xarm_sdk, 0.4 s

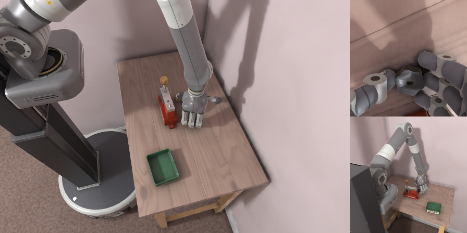R 544 -118 24, 0 0 -100, -44 -90 0, 34, tips 0 -29 176, 30 21 177, 0 29 178, -30 20 177. Camera 342 -594 798, 14 54 -83, 97 -25 0
arm.set_servo_cartesian([544.2, -118.1, 23.7, 179.9, 0.0, -26.4])
arm.set_gripper_position(192)
arm.move_thumb(0.0, -28.5, 175.8)
arm.move_index(30.3, 20.8, 177.1)
arm.move_middle(0.0, 29.2, 178.4)
arm.move_ring(-30.3, 20.2, 177.0)

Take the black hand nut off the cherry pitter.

arm.set_servo_cartesian([544.1, -119.0, 22.6, 180.0, 0.0, -26.3])
arm.set_gripper_position(249)
arm.move_thumb(0.0, -34.7, 175.8)
arm.move_index(30.3, 27.1, 177.5)
arm.move_middle(0.0, 34.8, 178.2)
arm.move_ring(-30.3, 27.5, 177.0)
